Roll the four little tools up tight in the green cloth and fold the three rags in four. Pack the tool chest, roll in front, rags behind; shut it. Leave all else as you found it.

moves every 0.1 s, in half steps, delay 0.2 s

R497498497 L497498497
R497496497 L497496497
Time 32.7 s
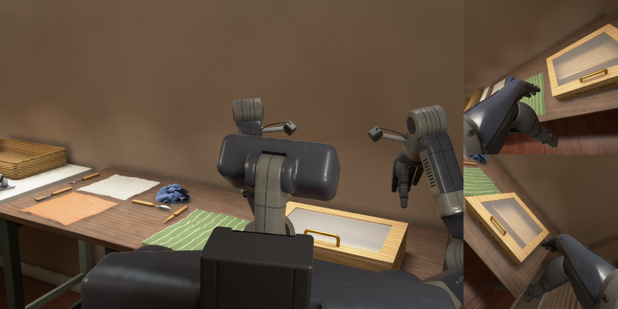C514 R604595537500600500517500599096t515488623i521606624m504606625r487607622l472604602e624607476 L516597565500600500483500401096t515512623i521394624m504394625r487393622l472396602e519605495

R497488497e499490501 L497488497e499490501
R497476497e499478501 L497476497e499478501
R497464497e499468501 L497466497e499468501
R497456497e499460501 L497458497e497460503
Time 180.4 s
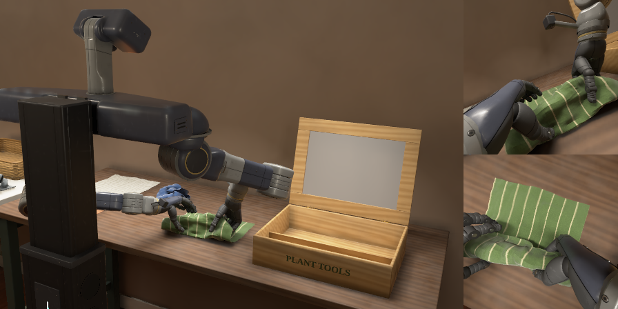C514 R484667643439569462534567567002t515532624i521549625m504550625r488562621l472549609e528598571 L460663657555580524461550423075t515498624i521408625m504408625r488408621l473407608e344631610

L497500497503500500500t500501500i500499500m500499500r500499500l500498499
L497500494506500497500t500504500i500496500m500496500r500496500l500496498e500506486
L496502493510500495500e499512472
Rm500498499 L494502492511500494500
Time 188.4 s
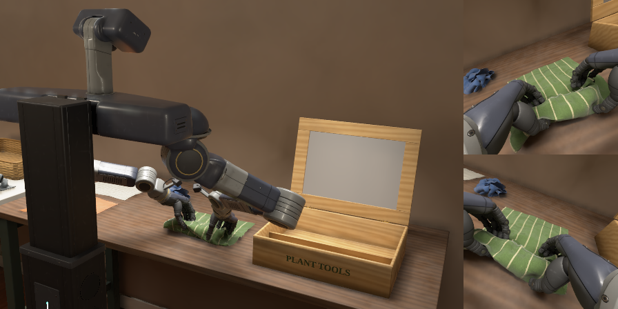C514 R484670643467593517545500589059t515510624i521583626m504584625r488584621l472586609e533609547 L460668657534593484454502411033t515477625i521429625m504429625r488431621l473427609e352610638

hold
Rt500504500i500496500m500496500r500496500l500496500 Lr498494502
Rt500511500i500489500m500489500r500489500l500489500 Lr498493502
Rt500505500i500498500m500499500r500494500l500495500 L496512499
Rt501509499i500496499m500499499r500495500l500496500
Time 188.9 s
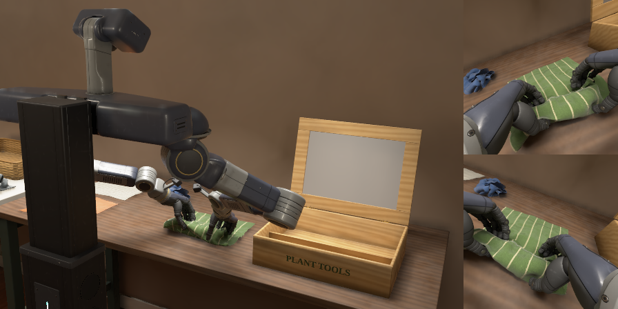C514 R484670643467593517545500589055t515512624i521581626m504582625r488582621l472583609e533609547 L460667657534593484454502411033t515477625i521429625m504429625r488430621l473427609e352610638

Rt501512498i500495499m500498499r500496500l500496500 Lr498493502
hold
R500500500i500495500m500496500r500497500 L496510499
Rt500503500m500497500r500499500l500497500 Lr500498501
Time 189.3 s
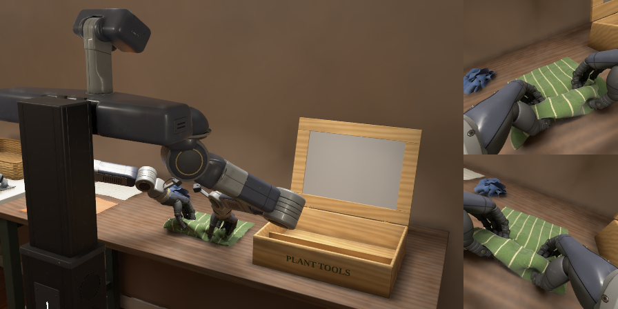C514 R484670643467593517545500589037t516524623i521574625m504577624r488574621l472576609e533609547 L460667656534593484454501411033t515477625i521429625m504429625r487429621l473427609e352610638

R500498500t500503500i500497500m500497500r500499500l500497500 L499498499r501504499
Rt500503500i500497500m500497500l500496500 Lr502505499
Rt500501500m500497500l500497500 L499494499r501504499
Rt499499501i500499500m500498501l500497500
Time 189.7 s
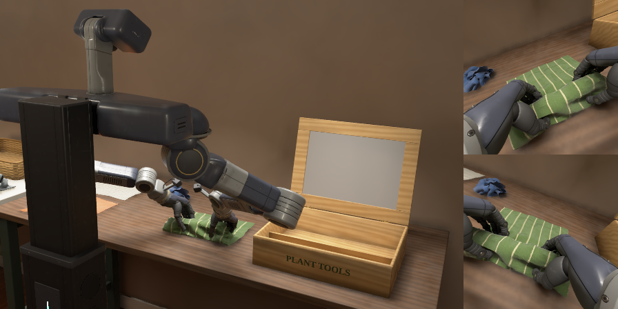C514 R484670644467593517545500589027t516530623i521570625m504573624r488572621l472572609e533609547 L460669657534593483454500411033t515477625i521429625m504429625r487426623l473427609e352611638

Rt499498501l500497500
Rt499498501 L499498499
Rm500499500l500498500
Rt500499500 L500496497
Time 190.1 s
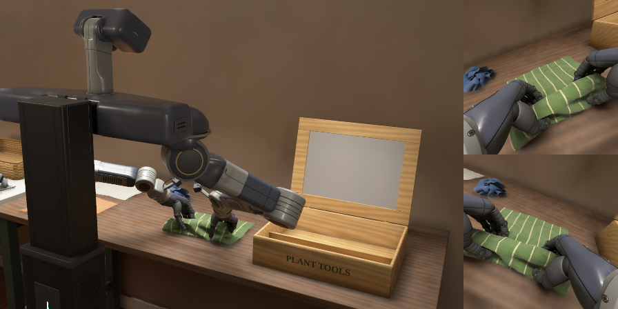C514 R484670644467593517545500589026t515529624i521568625m504570625r488572621l472568609e533609547 L460668657534593483454500411033t515477625i521429625m504429625r487428622l473427609e351610638

Rt500499500l500499500
Rr500501500
R500500500t500499500 L499500499
hold
Rt500499500
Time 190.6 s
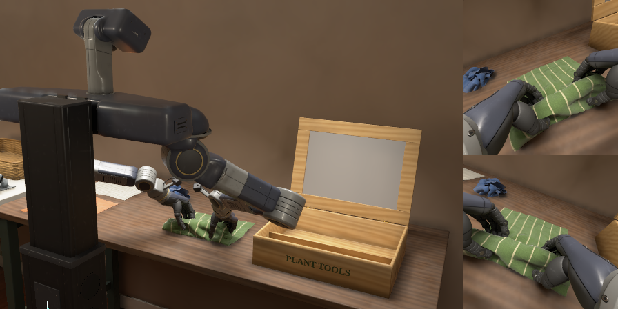C514 R484670644467593517545500589027t515528624i521568625m504570625r488572621l472567610e533609547 L460668656534593483454500411033t515477625i521429625m504429625r487428622l473427609e351610638

hold
Ri500501500
Rr500501500 Lt500504500i500496500m500496500r500496500l500495500
Rt500495501i500504501m500503501r500503500l500504501 Lt500512500i500488500m500488500r500489500l500487500
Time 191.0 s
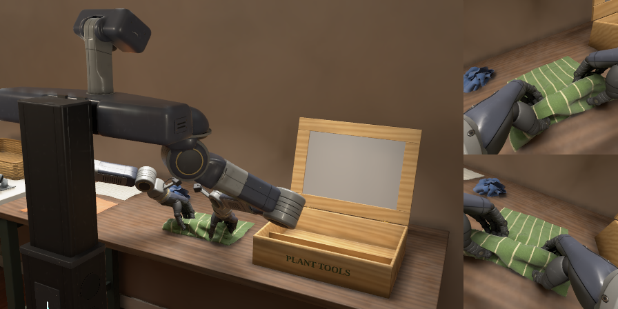C514 R484670644467593517545500589028t515527624i521568625m504570625r488573621l472566610e533609547 L459668657534593483454500411033t515477625i521429625m504429625r487428622l473427609e351610638

Rt500488501i500511501m500510501r500508500l500512501 Lt500513500i500487500m500487500r500488500l500490500
Rt500484500i500514500m500514500r500511500l500516500
Ri500511500l501513499 Ll500497500
Rl501509499
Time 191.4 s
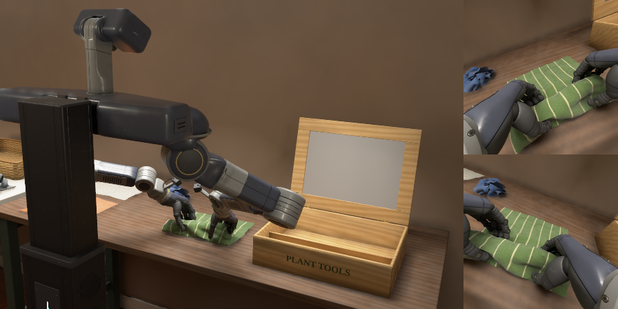C514 R484670644467593517545500589037t515522625i521573626m504573626r488576621l472571611e533609547 L459668657534593483454500411053t515487625i521419625m503419625r487419622l473416610e351610638

Rt500497500l500505499
Ri500501500 Lr500499500
hold
hold
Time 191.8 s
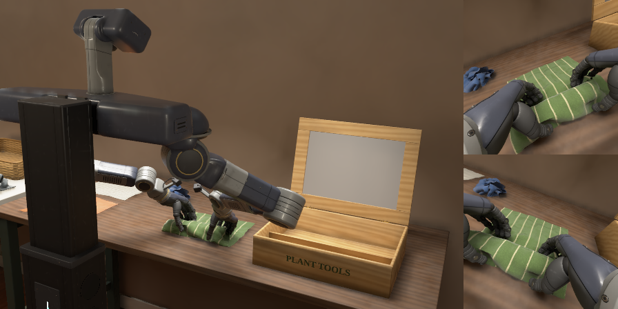C514 R484670644467593517545500589060t515509624i521584626m504584625r488585621l473586609e533609547 L459668657534593483454500411060t515491625i521416625m503415625r487416622l473413609e351610638

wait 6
R499484499 L499486499
R499470499 L499470499
R500454497e513472507 L499456499e501472517
R503446497500498500500e517464508 L496450502
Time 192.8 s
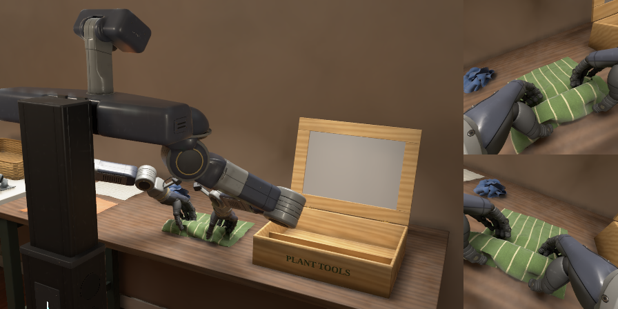C514 R484668644467593517545500589061t515509624i521584626m504584625r488585621l472587609e534608547 L459666657534593483454500411060t515491625i521416625m503415625r487415622l473413610e351610638

R510448501500494497500e520454508 L493454510503508503500
R519456504500486494500 L489462520506518505500
R528466505498478493500 L485472527507524507500
R537476504498474490500 L481480535506526508500
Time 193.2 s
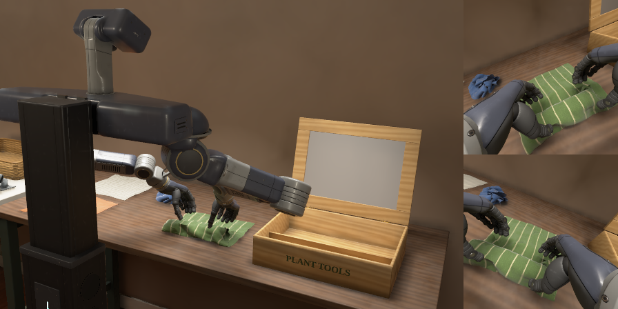C514 R486657644467593516542499591061t515509624i521584626m504584625r488585621l472587609e537601548 L458656658532593483451501413060t515491625i521416625m503415625r487415622l473413610e350603642

R541480506498472487500 L480482536506528508500
R541480506498472487500 L480480536509528508500
R541480506498472490500 L480482536509526508500
R543480507498472490500 L481482535507526507500
